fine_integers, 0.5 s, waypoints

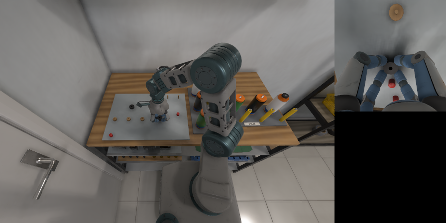R 429 225 28, 0 0 -100, 81 -59 0, 29, tips 0 -23 158, 24 0 157, 0 25 158, -24 0 157. Base. Head 2 55. Camera 12 166 686, 57 2 -82, 3 -100 0
42946,22510,2765,-27966,-14298,40,2877,0,-2269,15798,2400,0,15732,0,2507,15807,-2431,0,15750,0,0,0,334,9603

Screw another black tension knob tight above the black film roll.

43038,21595,5814,-27633,-14942,48,1094,0,-1063,15262,797,0,14967,0,593,14945,-765,0,14960,-21,0,-1,329,9602
